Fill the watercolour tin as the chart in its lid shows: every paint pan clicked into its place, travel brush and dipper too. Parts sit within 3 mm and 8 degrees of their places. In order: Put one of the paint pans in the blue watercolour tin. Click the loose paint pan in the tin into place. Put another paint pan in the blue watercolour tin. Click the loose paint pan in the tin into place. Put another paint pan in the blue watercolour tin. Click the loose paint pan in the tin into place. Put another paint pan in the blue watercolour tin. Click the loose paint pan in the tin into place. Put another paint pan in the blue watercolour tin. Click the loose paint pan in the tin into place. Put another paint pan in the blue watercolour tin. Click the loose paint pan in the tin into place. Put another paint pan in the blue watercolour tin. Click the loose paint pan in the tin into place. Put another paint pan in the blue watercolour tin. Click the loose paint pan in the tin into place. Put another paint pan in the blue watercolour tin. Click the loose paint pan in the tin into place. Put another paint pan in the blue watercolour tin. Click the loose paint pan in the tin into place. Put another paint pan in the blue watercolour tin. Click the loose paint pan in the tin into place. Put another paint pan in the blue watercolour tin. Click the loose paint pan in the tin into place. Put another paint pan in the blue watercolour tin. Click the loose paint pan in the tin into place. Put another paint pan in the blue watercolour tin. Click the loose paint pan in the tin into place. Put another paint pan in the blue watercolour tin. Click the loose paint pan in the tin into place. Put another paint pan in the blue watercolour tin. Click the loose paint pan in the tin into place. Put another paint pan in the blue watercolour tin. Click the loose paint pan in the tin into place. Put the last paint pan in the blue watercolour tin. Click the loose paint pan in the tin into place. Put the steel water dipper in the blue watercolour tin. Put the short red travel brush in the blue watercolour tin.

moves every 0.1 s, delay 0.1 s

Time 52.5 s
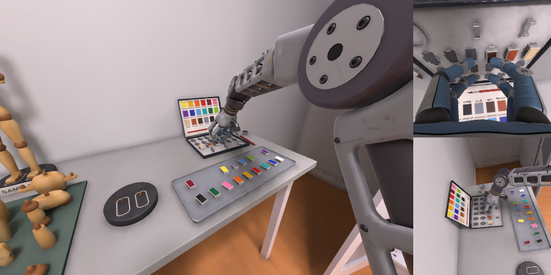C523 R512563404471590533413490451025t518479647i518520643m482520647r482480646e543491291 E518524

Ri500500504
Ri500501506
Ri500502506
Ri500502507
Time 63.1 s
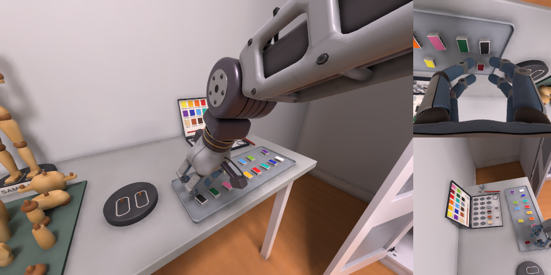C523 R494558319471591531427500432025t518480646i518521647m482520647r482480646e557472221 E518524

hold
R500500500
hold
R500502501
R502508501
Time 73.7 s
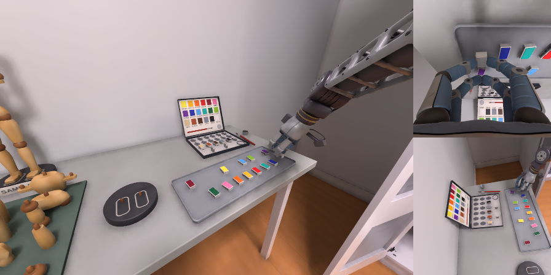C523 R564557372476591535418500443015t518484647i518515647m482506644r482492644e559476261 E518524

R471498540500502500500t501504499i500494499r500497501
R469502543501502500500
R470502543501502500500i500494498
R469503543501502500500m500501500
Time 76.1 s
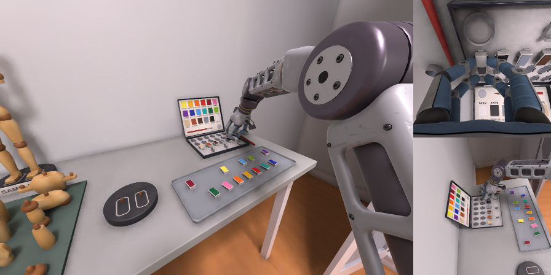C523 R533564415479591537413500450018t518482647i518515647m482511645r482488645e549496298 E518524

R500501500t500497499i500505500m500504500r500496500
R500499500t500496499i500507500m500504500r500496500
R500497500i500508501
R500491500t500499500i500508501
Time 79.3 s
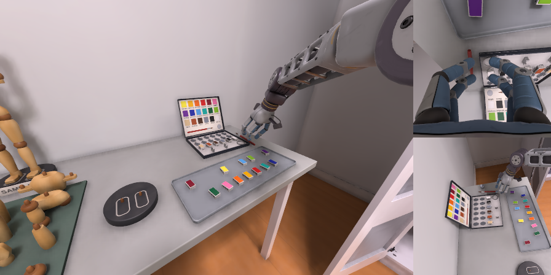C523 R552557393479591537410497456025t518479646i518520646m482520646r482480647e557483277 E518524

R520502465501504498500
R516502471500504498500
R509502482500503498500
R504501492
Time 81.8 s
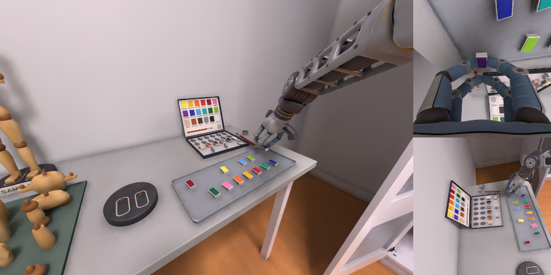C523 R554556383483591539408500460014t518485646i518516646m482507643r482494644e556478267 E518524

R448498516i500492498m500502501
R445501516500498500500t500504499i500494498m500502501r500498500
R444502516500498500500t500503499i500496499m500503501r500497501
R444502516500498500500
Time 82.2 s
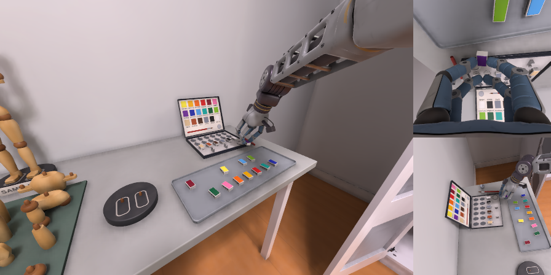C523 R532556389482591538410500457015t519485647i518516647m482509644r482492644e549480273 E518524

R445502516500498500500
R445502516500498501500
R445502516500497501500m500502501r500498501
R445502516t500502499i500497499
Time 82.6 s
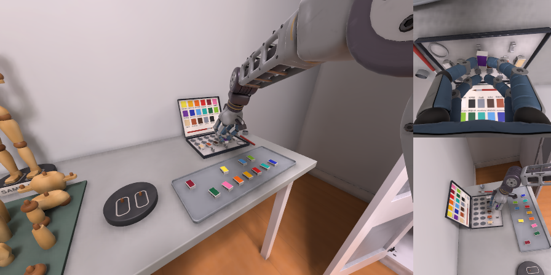C523 R510557395481591537411500455015t519485647i518516647m482511645r482490645e541485281 E518524

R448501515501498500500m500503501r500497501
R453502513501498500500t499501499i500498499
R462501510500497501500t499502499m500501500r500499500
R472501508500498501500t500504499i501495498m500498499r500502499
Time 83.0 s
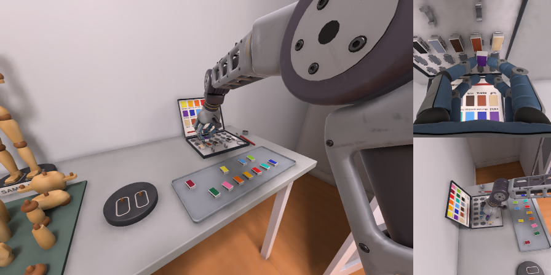C523 R492558400480591537412500452016t518484646i518516647m482513646r482488646e533491288 E518524

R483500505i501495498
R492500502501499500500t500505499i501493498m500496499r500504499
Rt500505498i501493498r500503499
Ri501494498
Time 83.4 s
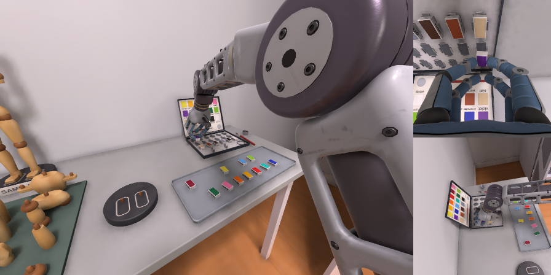C523 R486558401479591537413500451015t518485647i518516646m482510645r482491645e531492290 E518524

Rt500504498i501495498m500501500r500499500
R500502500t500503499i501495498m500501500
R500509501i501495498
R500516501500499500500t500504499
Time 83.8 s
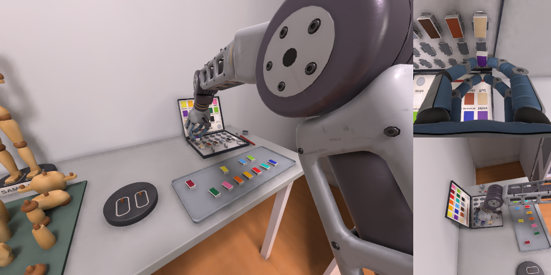C523 R486559402479591537413500451015t518484647i518516646m482510645r482491645e531492290 E518524

R501516501
R500511501t500503499i501496499
R500507500t500501500i500499500
R500505500t500499500i500501500
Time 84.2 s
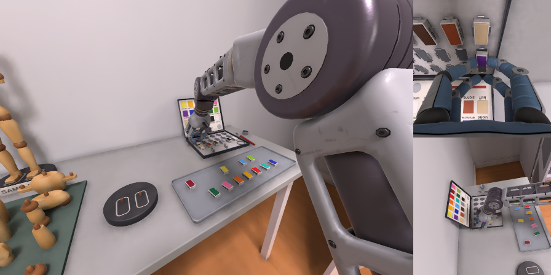C523 R486564402479591537414500450015t518485647i518516646m482510645r482490645e531493291 E518524

R500503500m500501500r500499500
Rt500499500i500501500m500502500r500498500
Rt500499500i500501500
Rt500496500i500503500m500504500r500496500
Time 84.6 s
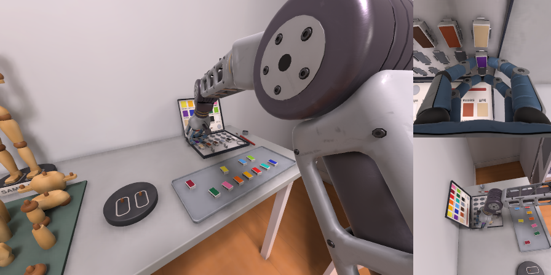C523 R486565402479591537414500450019t518483647i518517646m482512645r482489645e530493291 E518524

R500498500i500503500m500504500
R500495500i500503500r500497500
R500490500i500503500
R502487501499500501500i500501500m500503501r500496501
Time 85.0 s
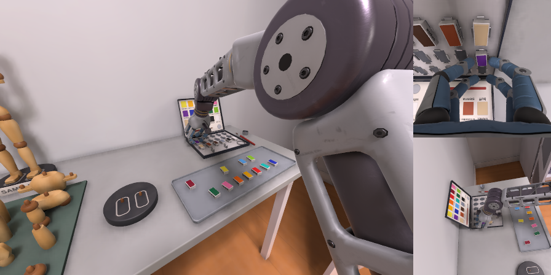C523 R486562402479591537414500450026t518479647i518521646m482516645r482486645e531493291 E518524

R511490505497500504500m500504501r500495501
R519497509496501507500
R516506508497501506500m500503501r500496501
R506511503498500503500
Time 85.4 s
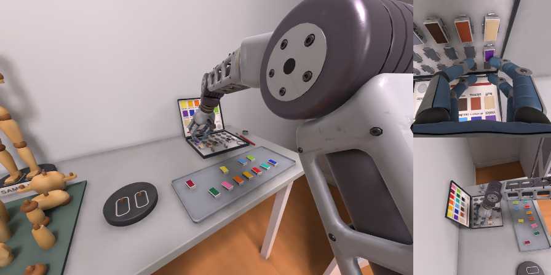C523 R491561404473590533413492451026t518479647i518521646m482519646r482481646e534494293 E518524

R499518500
R498520500500500500500
R499521501i500501502
hold
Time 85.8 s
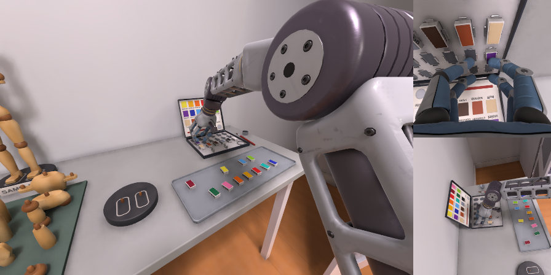C523 R490563405471590533414490451023t518479647i518518642m482520646r482480646e534495294 E518524

Ri500504506
hold
Ri500505507
R501511500i500506507
R501500500i500506507
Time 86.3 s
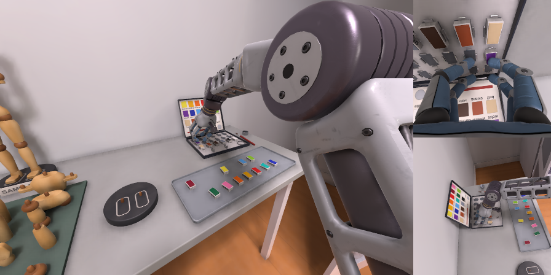C523 R490563405471590532414489451023t518479647i518518644m482520646r482480646e534495294 E518524

R504489498i500507507
R510480494i500507505
R523479485i500502500
R538489475501498499500i500497497
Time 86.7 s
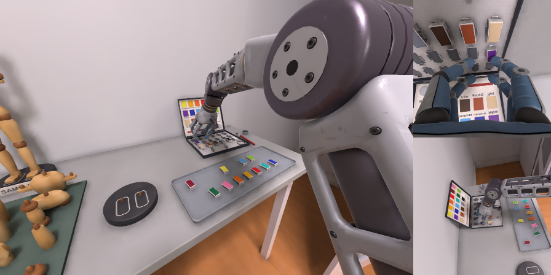C523 R493558403472590532414491451030t518479647i518525651m482520646r482480646e536491290 E518524

R542497472i500496496
R536501476501498498500
R528501482
R526501483500498499500
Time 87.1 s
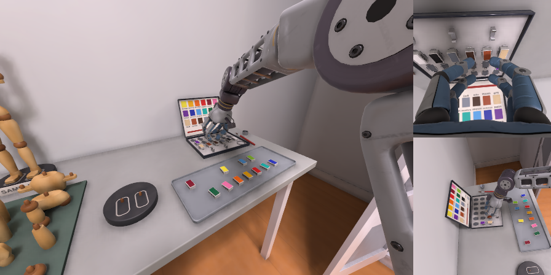C523 R508556393472590533415493448026t518479647i518521647m482520646r482480646e543484280 E518524

R526500484500499499500
R525501483500499499500
R525501483500499499500
R525501483500498499500
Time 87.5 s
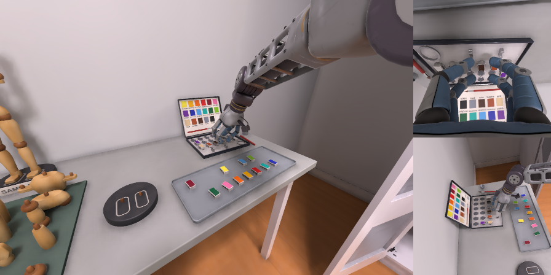C523 R519557386472590533415494447026t518479647i518521647m482520646r482480646e547480273 E518524

R526501484
R525501484500499499500
R526502483500499499500
R525501483501498498500
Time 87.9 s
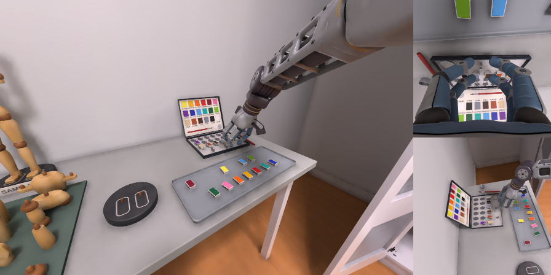C523 R531557379473590533417495445026t518479647i518521647m482520646r482480646e551478266 E518524

R526501483
R525500484500499499500
R525501483500499499500
R525501483
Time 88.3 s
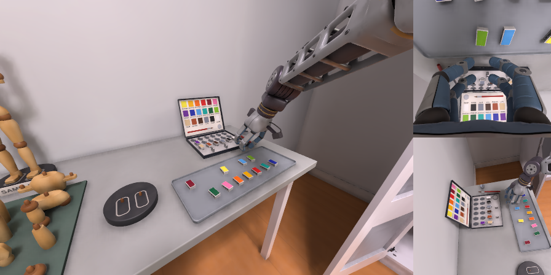C523 R540557373473591533418496444026t518479647i518521647m482520646r482480646e553476260 E518524

R529501481500498499500
R534501478500498499500
R534501478501497498500
R527501482501497498500
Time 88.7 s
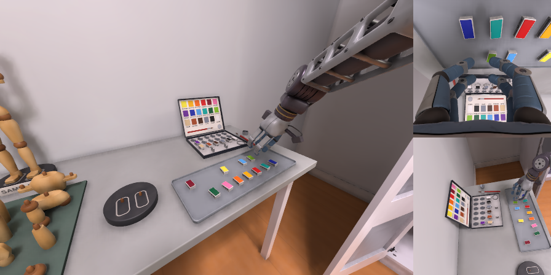C523 R552558365473591533419498442026t518479647i518521647m482520646r482480646e556474253 E518524

R516501489
R507501495
hold
hold
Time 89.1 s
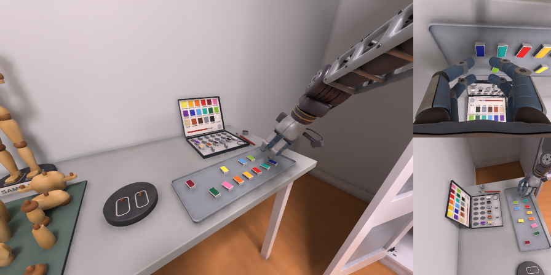C523 R558558361474591533420499440026t518479647i518521647m482520646r482480646e556474251 E518524

hold
R501508501
R501516502
R501518502
R500514501t500502500i500498500m500499501r500501501
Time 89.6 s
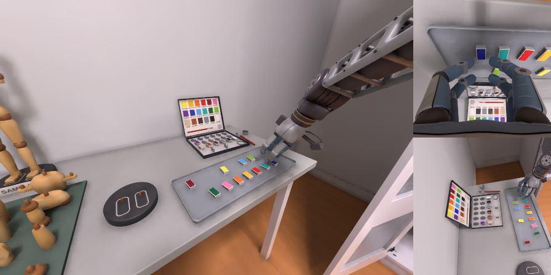C523 R558562362474591533420499440026t518479647i518521647m482520646r482480646e557474254 E518524

R500510500t500506500i500495500m500496501r500504501
R500508500i500495500m500495500r500505500
Rt500505499i500493498m500493498r500507498
Rt500513494i500480492m500481492r500520492
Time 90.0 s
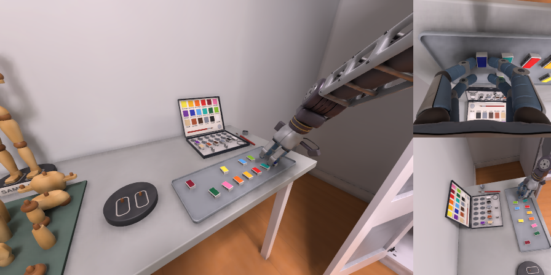C523 R558566362474591533420499440018t518484647i518518647m482516647r482483647e557474254 E518524

Rt500517492i500475489m500477489r500523489
Rt500515493i500479491m500484492r500516492
Rt500513495i500481492m500491496r500509496
R500497500t500510496i500484494m500494498r500506498
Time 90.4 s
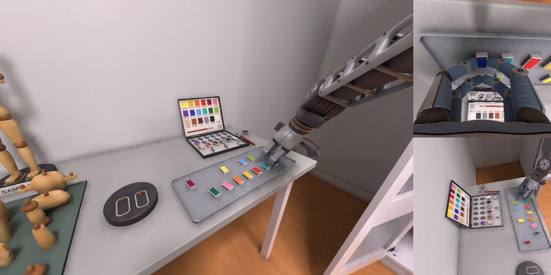C523 R558566362474591533420499440014t518486646i518515646m482506643r482494643e557474255 E518524

R500489500i500485495m500495499r500505499
R494480504t500507498i500490497m500499500r500501500
R485474510500501499500t500503499i500495499m500504502r500496502
R473479519500502499500
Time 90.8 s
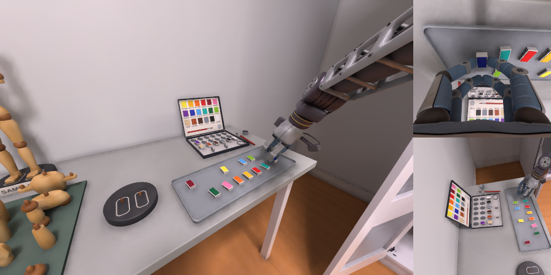C523 R556559363475591533420500440015t518485647i518516646m482507644r482493644e556474254 E518524

R462489527500502500500
R455499533500502501500i500495498m500502500r500498500
R452502534501502501500t500503499i500496498m500502500r500498500
R452502534501503500500i500496499m500503501r500497501
